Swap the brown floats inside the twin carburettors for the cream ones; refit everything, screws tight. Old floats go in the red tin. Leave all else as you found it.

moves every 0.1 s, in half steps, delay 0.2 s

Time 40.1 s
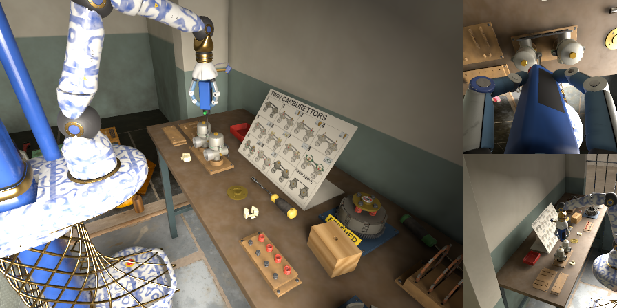C531 R479581480501600500481500402040t500474644i525515645m474515645e417497431

hold
R500518500
hold
hold
R502516499
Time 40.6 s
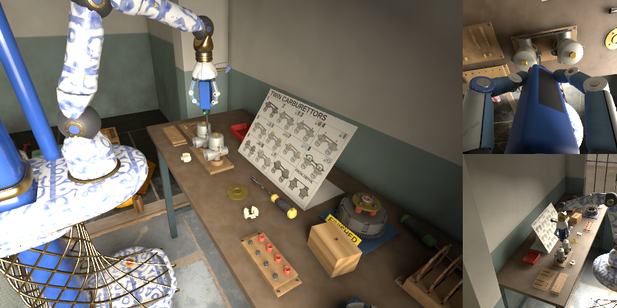C531 R479581480501600500481500402040t500474644i525515645m474515645e416497431

hold
R502514499
R500502500
R500488500
R500478500
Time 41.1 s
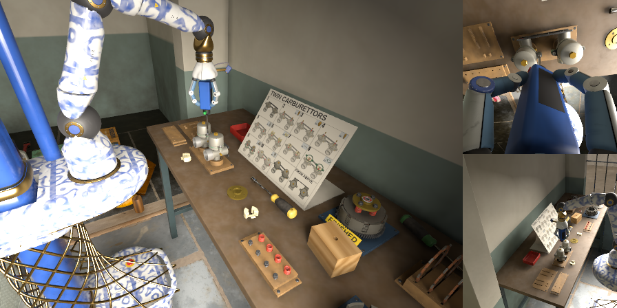C531 R479581480500600500481500402040t500474644i525514645m474515645e416497431

R500474500
R500484500
hold
R500496500
hold
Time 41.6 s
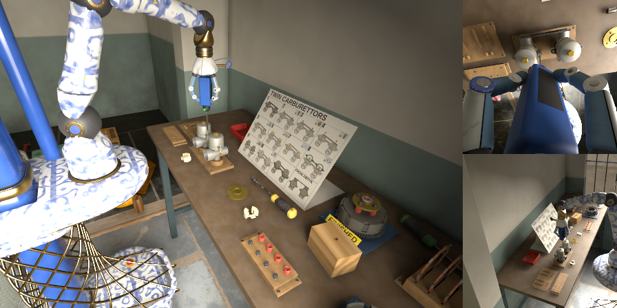C531 R479577480500600500482500402040t500474644i525514645m474514645e416497431

R500494500
R499480498
R497462503
R487454520
R477458544
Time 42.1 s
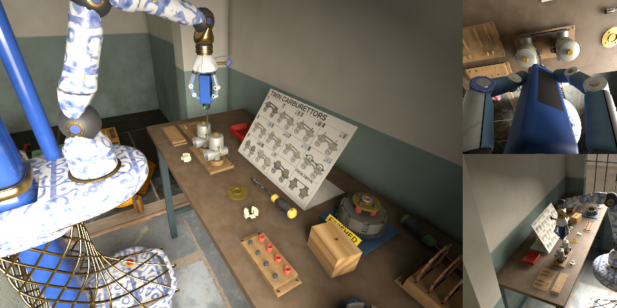C531 R479573480500600500482500402040t500474644i525514645m474514645e415496431

R466476564
R463496568
R471520552
R482538532
R492542515
